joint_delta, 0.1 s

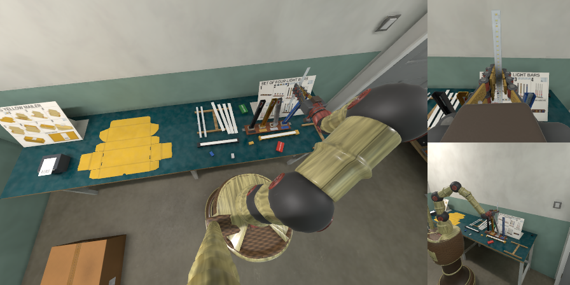R joints 55 -2 55 93 -64 -64 27, 571 -377 1138, 99 0 -16, 1 -100 6, 14. Torso joints 252. Base. Head -9 64. Camera 36 178 1723, 43 -6 -90, -15 -99 0

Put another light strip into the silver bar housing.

R509493500509492495501494 B500500500
